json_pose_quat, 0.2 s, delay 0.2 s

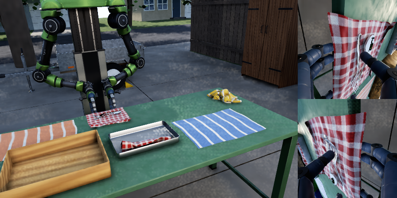R 348 -77 15, 71 0 -70, -70 0 -71, 46, tips 0 -32 146, 12 31 147, -12 31 147. L 351 60 17, 71 0 -70, 70 0 71, 46, tips 0 32 145, 12 -31 147, -12 -32 147. Base. Camera 1791 -231 673, -86 33 -39, 38 92 -5
{"right": {"position": [0.348, -0.077, 0.015], "rotation": [0.273, -0.653, 0.653, -0.271], "gripper": 0.046, "thumb": [0.000, -0.032, 0.146], "index": [0.012, 0.031, 0.147], "middle": [-0.012, 0.031, 0.147]}, "left": {"position": [0.351, 0.060, 0.017], "rotation": [0.272, 0.654, 0.652, 0.271], "gripper": 0.046, "thumb": [0.000, 0.032, 0.145], "index": [0.012, -0.031, 0.147], "middle": [-0.012, -0.032, 0.147]}, "base": [0.000, 0.000, 0.000]}

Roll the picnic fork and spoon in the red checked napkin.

{"right": {"position": [0.347, -0.077, 0.018], "index": [0.012, 0.030, 0.147], "middle": [-0.012, 0.030, 0.147]}, "left": {"position": [0.349, 0.060, 0.019], "middle": [-0.012, -0.031, 0.147]}}
